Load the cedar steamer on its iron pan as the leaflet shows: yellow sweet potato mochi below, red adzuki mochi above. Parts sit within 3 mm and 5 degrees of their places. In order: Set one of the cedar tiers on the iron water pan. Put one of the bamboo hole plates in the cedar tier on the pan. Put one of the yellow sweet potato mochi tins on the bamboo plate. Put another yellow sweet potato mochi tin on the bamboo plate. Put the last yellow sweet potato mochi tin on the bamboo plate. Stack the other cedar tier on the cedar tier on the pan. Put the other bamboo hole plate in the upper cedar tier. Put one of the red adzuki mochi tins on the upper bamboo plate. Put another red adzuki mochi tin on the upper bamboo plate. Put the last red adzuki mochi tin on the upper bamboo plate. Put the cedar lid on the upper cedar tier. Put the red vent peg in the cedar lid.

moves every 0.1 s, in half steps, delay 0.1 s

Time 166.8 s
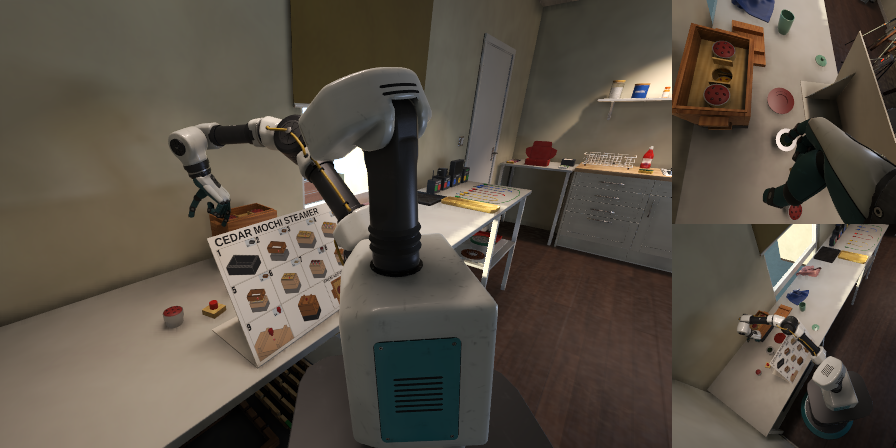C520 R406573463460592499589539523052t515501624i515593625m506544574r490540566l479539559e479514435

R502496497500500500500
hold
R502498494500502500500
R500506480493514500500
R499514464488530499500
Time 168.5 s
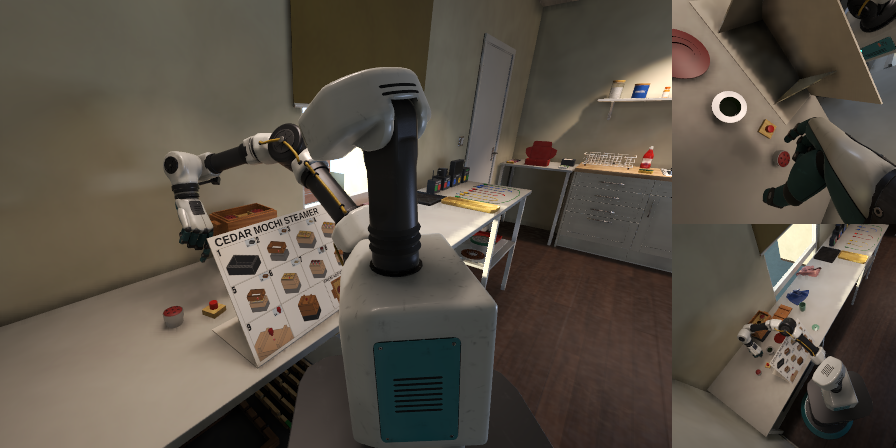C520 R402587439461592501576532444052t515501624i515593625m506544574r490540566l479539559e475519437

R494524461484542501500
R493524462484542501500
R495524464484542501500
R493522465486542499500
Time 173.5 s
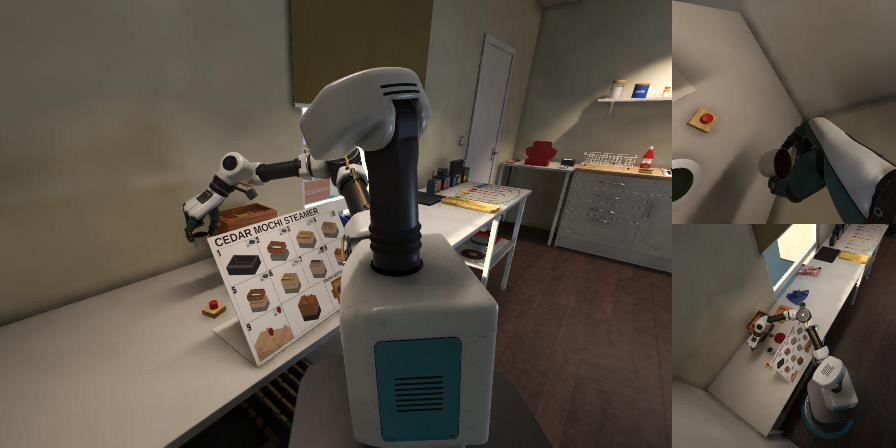C520 R403580456474594522435499424027t515517624i515573625m507545563r490542556l478541551e507532459

R522428588500544500500
R521434585500544500500
R520440587500544500500
R520448584501544498500
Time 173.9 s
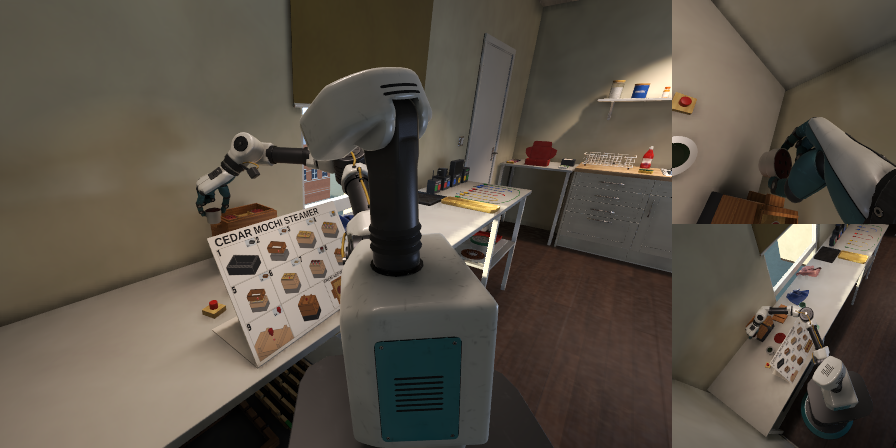C520 R407568473481594528416499446027t515517624i515573625m507545563r490542556l478541551e511531459

R520456580501544498500
R520466577503546500500
R520476577503544500500
R520486574502544501500
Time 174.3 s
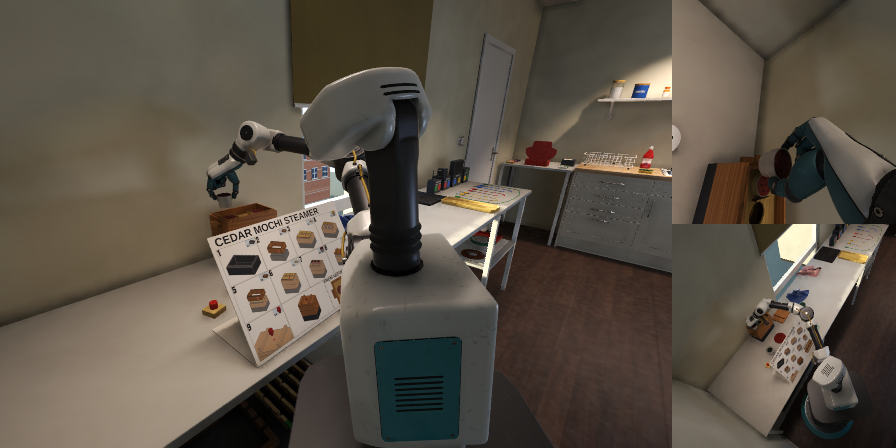C520 R411561489490594532404500472027t515517624i515573625m507545563r490542556l478541551e511528458

R519492571500544500500
R519500569500544500500
R518506566501544498500
R518522566503542500500
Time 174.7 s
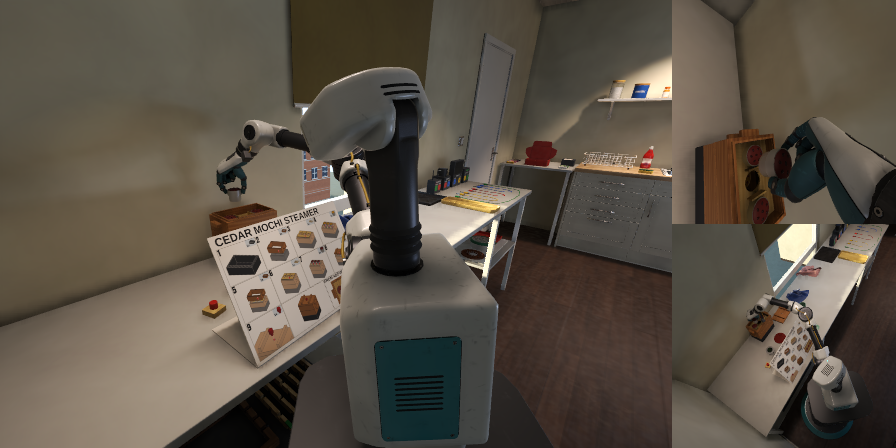C520 R414561504500594533400500500027t515517624i515573625m507545563r490542556l478541551e509528457

R516536562503538500500
R509552544500526500500
R504556525500514500500
R500538507
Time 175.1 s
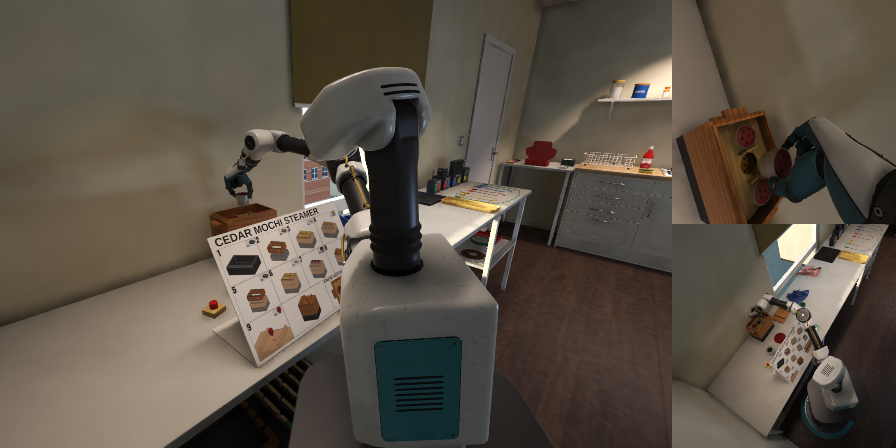C520 R417569515508594532403500522027t515517624i515573625m507545563r490542556l478541551e506530458

hold
hold
hold
hold
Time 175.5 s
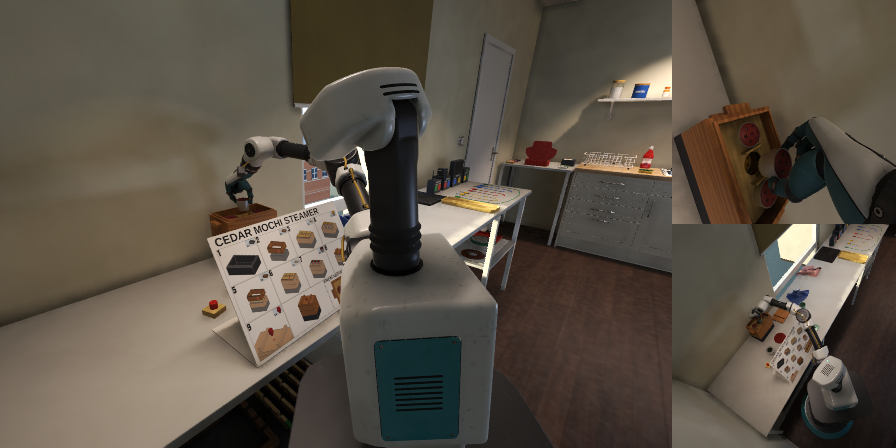C520 R416573515508594533403500523027t515517624i515573625m507545563r490542556l478541551e506532459

R502508494
R500520493498502499500
R502530494
R502526494
